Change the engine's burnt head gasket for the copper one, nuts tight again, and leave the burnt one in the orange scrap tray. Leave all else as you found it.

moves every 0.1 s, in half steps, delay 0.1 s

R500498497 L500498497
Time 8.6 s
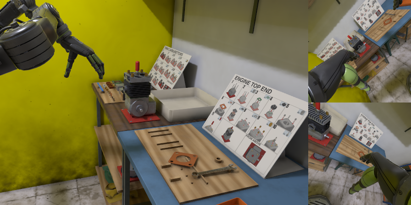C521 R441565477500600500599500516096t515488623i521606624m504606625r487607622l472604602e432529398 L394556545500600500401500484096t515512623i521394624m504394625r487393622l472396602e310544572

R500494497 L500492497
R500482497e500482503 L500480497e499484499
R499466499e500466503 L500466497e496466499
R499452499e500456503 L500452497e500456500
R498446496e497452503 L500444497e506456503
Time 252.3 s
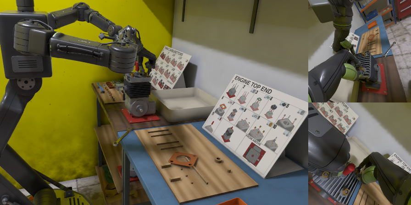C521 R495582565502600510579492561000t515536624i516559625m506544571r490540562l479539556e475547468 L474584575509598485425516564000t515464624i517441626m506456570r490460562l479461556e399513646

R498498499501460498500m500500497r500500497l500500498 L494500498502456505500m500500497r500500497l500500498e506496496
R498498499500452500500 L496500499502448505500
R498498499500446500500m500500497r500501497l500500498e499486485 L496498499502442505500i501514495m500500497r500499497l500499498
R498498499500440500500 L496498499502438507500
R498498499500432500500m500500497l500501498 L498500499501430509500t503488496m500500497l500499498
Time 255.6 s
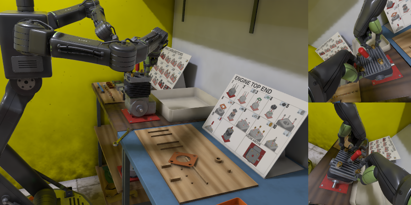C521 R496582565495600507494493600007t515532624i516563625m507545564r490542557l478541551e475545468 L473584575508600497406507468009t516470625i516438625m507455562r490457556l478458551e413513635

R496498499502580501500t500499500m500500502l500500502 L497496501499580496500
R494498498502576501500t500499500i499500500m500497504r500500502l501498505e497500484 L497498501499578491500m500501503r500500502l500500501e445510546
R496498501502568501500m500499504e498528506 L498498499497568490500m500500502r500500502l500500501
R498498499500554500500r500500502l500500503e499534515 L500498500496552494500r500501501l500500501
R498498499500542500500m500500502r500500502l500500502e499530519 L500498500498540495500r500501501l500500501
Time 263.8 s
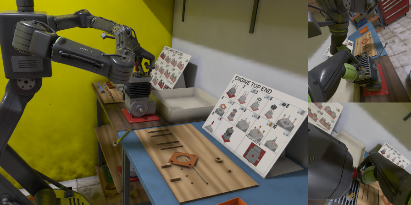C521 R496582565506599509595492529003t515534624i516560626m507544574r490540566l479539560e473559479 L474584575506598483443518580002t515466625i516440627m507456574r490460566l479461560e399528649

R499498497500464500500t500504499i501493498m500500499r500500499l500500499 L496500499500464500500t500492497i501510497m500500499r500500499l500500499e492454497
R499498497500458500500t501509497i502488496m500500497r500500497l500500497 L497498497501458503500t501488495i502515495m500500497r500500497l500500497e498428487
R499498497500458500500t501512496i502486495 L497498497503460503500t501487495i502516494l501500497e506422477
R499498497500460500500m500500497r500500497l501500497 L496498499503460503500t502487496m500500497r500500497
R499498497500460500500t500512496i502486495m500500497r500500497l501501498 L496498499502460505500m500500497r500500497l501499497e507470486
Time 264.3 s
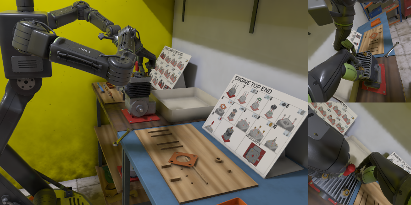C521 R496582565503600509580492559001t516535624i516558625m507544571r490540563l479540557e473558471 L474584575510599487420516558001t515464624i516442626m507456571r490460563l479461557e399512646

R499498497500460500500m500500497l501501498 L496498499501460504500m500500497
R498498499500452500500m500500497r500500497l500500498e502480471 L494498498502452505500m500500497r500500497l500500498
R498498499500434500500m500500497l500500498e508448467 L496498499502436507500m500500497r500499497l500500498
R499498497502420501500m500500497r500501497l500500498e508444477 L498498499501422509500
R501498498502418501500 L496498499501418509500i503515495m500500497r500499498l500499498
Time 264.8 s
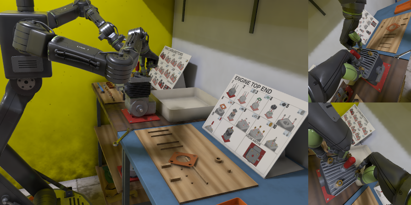C521 R496582565498600509541492591001t515536624i516559626m507544567r490540559l479540553e474550464 L474584575509599492401510514000t515464624i516441626m507456567r490459559l479460554e405513642

R501498498501420498500m500500497r500501498l500501498 L496498499501418504500e559488445
R500498500501418498500 L496498499501418503500m500500497r500499498
R500498500500410500500 L496498499501412503500
R500498500500402500500m500501499r500501499 L496498499500404500500i501515495m500499499r499499499l500499499e564502419
R497498501500406500500 L496498499500410500500
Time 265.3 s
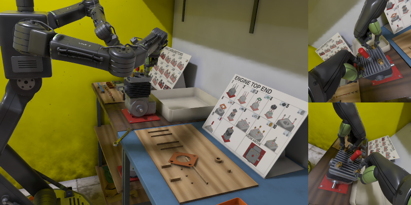C521 R496582565493600506462492592001t515536624i516559626m507544564r490541557l478541551e475550480 L474584575509600499422506438001t515464624i517442626m507456563r490458557l479460552e422511624

R497498501500420500500 L496498499502422501500
R496496501498448499500r499501499 L496498501502450501500
R496496499498478499500 L496498501500480500500e508500484
hold
hold
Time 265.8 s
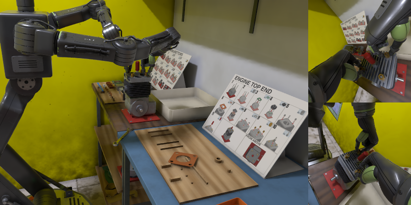C521 R496582565491600503423491563001t516536624i516559626m507545563r490542556l478541551e474546495 L474584575508600504461507408002t516465625i516442626m507455563r490458556l478459551e428513614

R496498499498502499500t500510497i502487496 L497500501500504500500t500488496i502512496r500499499
R496498499498506499500t500504499i501494499 L497500501500508500500t500494498i501506498
R496498499498520499500t500499500i500501500 L496498501500522500500t500501500i500499500r500501500
R497498497500538500500t500498500i500503500e508512450 L497498501500540500500t500502500i500497500r500501500
R497498497500566500500t500497500i499504500 L497500501500568500500t500504500i500496500
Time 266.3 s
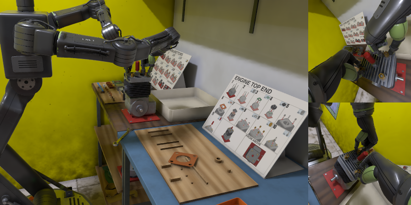C521 R496582565492600503430492571003t515534624i516560626m507545563r490542556l478541551e475547489 L474584575508600503451507413003t516466625i516441626m507455563r490458556l478459551e426512618

R497498497500590500500 L497498501500592500500t499505500i499495500m500500502r500500503l500501502e446492578
R494498498500596500500 L497496503500596500500m500501506r500501503l501502505
R494498498502592501500i500500499e495492421 L497496501498592499500t499501500i499499500m500501504r500501507l500501504e435506578
R496498501502586501500 L497498501499588497500m499501507
R496498501501582503500m500500502r500499501l500499501e495496466 L499498502498584493500r500500504l500500502
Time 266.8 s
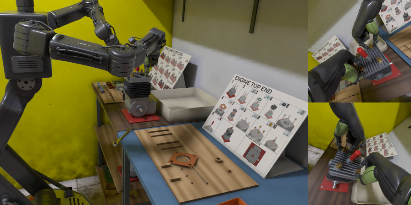C521 R496582565496600508504492600007t515532624i515563626m507545563r490542556l478541551e475548465 L473584575508600496403507477010t515471625i515436626m507456568r490459561l478460555e410512638

R496498501501580503500m500499503r500499502e494526493 L499498504498582493500t500499500m499500505r500500502e441510551
R496498499502568501500t500499500m500498504r500499504l501497503e494540511 L497496501498568493500m500500502r500500502
R498496499500550500500m499500503l501499505e496536518 L500496500496548492500m500500502r500500502l501500502
R499498497500538500500m499500507r500499506l501499504 L500498500496536494500e486486503
R498500499500534500500 L498496499498532495500
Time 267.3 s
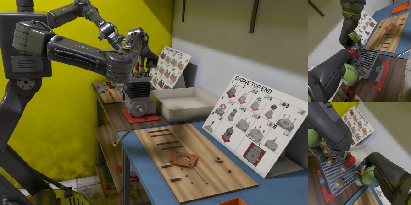C521 R495582565500599510560492579008t515531624i515563625m506544567r490541560l478539555e473555466 L473584575509599490408513537009t515470625i515436626m506457574r490459565l479460558e400512645

R498498499500534500500m500500505r500499505l500500502 L498496499499532496500l500500501e497472490
R496498499500534500500r500500502 L499498502499532497500
R496498499498532499500m500500502r500500502l500500502 L502496501498534495500
R498498499498536499500 L501498498498536495500e497564526
R497498501500538500500l501500502 L498500499499538497500
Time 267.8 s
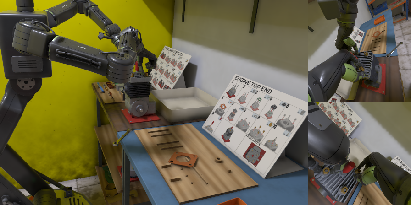C521 R496582565503599510582492556008t515531624i515563625m506543574r490540566l478539558e474555472 L474583575510598485424517563008t515470625i515436626m506457574r490459566l478460559e399513646

R497498501500538500500 L497500501500540500500e503590522
R496498499500526500500 L496498499500530500500
R497498497500510500500 L496498499
hold
hold
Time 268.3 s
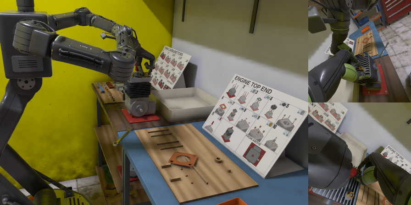C521 R495582565505599509593492536008t515531624i515563625m506543574r490540566l479539560e474556477 L474584576506598483441517579008t515470625i515436626m506457574r490459566l478460559e399526649

hold
R500498500
Rt500504500i500496500 Lt500494500i501507500
L499498497500504500500
R499496497i501496500 L499498497500506500500t500494499i501508499
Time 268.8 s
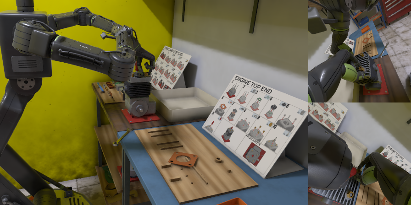C521 R495582565505599509593492536005t515533624i515562625m506543574r490540566l479539560e474556477 L474584575506598483441517579005t515467625i515439626m506456574r490459566l478460559e400526649

Rt500503500i500499500 Lt500498500i501505499
R499496497500494500500t500500499i500498500 L496498499500494500500t500494498i501509497m500500499
R499498497500476500500t501505498i501494498m500500499r500500499l500500499 L496498499500476500500t500489496i502514495m500500497r500500497l501500498
R499498497500462500500t501509497i502489496m500500497r500500497l500500497 L496500499500462500500t501486495i503516494
R499496497501460498500t501512497i502488496l501500497 L496498499502458501500m500500497r500500497l501500497
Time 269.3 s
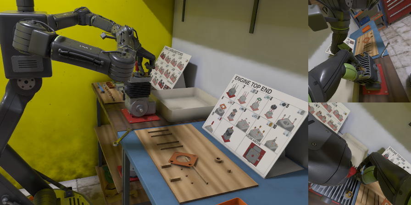C521 R496582565504600509588492547002t516534624i516559625m506544574r490540566l479539559e474556473 L474584575508598483434517573001t515464624i516441626m506456572r490459564l479460558e399521649

R498496499501462498500t500511497m500500497r500500497 L494498498503460503500m500500497r500500497
R498496499500462500500m500500497r500500497l501501497 L494498498502462505500m500500497l500500498e509464482
R498496499500460500500i502488496m500500497 L494498498502460505500t503488496m500500497r500500497l500500498
R498496499502460501500m500500497r500500497l500500498e499490478 L496498499503460503500
R498498499500450500500m500500497r500501497l500500498e503472475 L496500499502450505500m500500497r500499497l500499498
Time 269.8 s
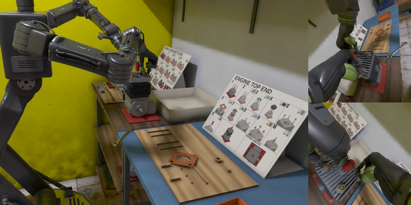C521 R496582565501600510565492576001t516536624i516559625m506544569r490540561l479540555e474554466 L474584575510599489411514544000t514464624i517441626m506456568r490460560l479460555e400512645

R498498499500434500500e507452481 L496500499501432509500
R498498499500424500500m500500497r500501497l500501498 L497498497503420510500m500500497r500499497l500499498
R501496498500420500500 L496498499502416507500
R498498499500416500500m500500497r500501498 L496500499501414504500e564492440
R497498501501412498500m500501498l500501499 L496500499501410503500t503487496m500499498r500499499l500499499
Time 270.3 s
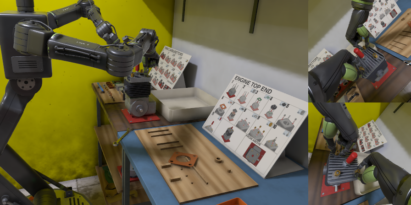C521 R496582565495600508504492600001t516536624i516559625m507544565r490541557l478541552e475549468 L474584575508600495403507478000t516465624i517442626m506456564r490459557l478459552e413512635

R497498501501404498500 L496498499502404501500e569496417
R497498501500402500500m500501499r499501499l500501499 L496498499500402500500
R497498501500412500500e494470609 L496498499500412500500
R497496501501434498500 L496498499500434500500
R496496499501466498500 L496498499502466501500
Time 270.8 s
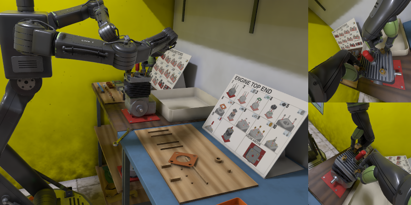C521 R496582565491600503429492570001t515536624i516559625m507545563r490542556l478542551e475545493 L474584575508600503452506412002t516465624i517443626m506455563r490458556l478458551e427514616

hold
L496498499500500500500
hold
Rt501507498i501492497 Lt502491497i501509497
R496498499500502500500t500502500i500498500 L498498499500502500500t500498499i500502499
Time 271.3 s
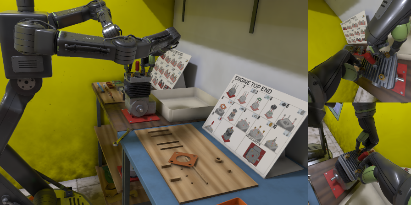C521 R496582565492600502423492563002t515536624i516559625m507545563r489542556l478542551e474545495 L474584575508600504460507409002t516465624i517443626m506455563r490458556l478458551e428514615

R496498499500508500500t500498500i500502500 L498498499500510500500t500502500i500499500
R496498499500524500500t500497500i500503500 L496498501500524500500t500504500i500497500e488488515
R496498499500544500500 L496498501500542500500t500505500i500496500
R497498497500572500500e507514411 L497498501500570500500t500503500
R497498497500592500500t500499500m500498503r500500503l500499503 L497498501498592499500
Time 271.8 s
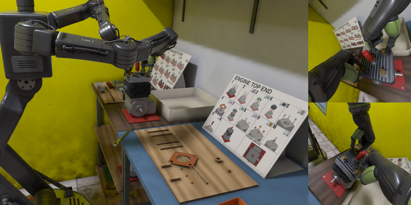C521 R496582565493600505449492586006t515532624i516562625m507545563r489542556l478542551e476547481 L473584575508600501432506427009t516470624i517438626m506455562r490458556l478458551e423512622

R495498496500592500500t500499500i499501500m500499503r500499504 L497498501498594499500i499498500m500500502r500502503l500500502e438502582
R496498499500588500500r500499503l500499503 L497498503501588498500i499499500m500501507r500502506l501502505
R498498499502584501500m500500502r500500502 L499498502499582496500t499499500
R496500501502580501500m500500502r500500502l501500502e496492471 L499498502498580495500m500500504r500500504l500501503e441516555
R494498500501578503500t500499500m500500502r500500503e496518492 L499498502498578493500m500499503r500500503l500500502
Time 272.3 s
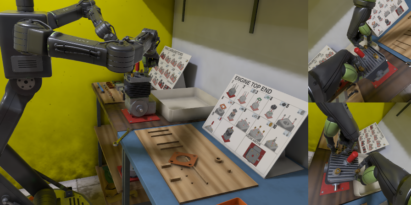C521 R496582565498600509528492596007t515532624i515563626m507544567r490541560l478541555e475545463 L473584575508599494400508502009t515470624i516436626m506456569r490460562l479460556e407514641

R496498501501564503500m500500502r500500503e497536509 L497498501498564493500m500500502
R498498499500548500500m500500502l500500502e497538520 L499496502496546494500m500500502r500500502l500500502
R500498500500540500500m500500502r500500502e497530520 L500496500496538494500m500500502r500500502e483482505
R499498497500536500500m500500502r500500502 L500498500498534495500m500500502
R496496499500534500500m500500502l500500501 L498498499499534496500m500500502l501501501
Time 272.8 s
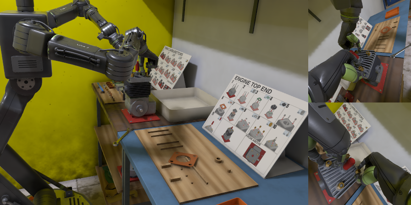C521 R495582565501599510568492573008t514531624i515563626m507544569r490541564l478541557e474553467 L473584575510599488412514546009t515470624i516436626m506456572r490460566l478460558e399511645

R498498499500534500500m499500502 L498498499499534496500m500500502
R498498499500536500500m499500502r500499501 L502496501498536495500
R496498499498538499500m500500502l501499501 L500498500499538497500e497568525
R496498499498540499500m500500502 L498500499500540500500
R497498501500536500500m500500502r500500501 L497498501498538499500e505580515
